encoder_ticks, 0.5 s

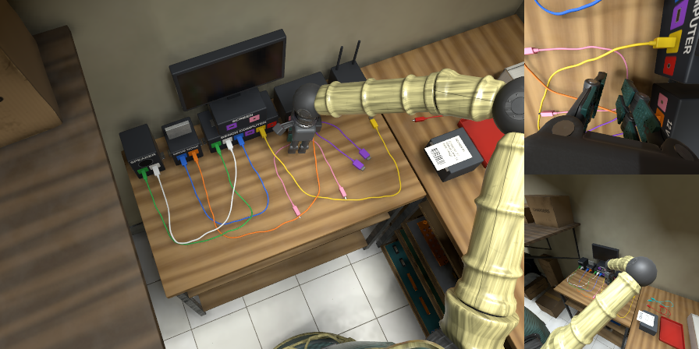R joints 131 30 34 105 -55 -50 -27, 744 -170 86, 2 8 -100, 95 -30 0, 28. Torso joints 534. Camera 206 136 1320, 36 -13 -92, -36 -93 -1
3534,2385,2432,3240,1422,1479,1737,28,534

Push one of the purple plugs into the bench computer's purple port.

3495,2507,2511,3261,1348,1349,1125,28,534
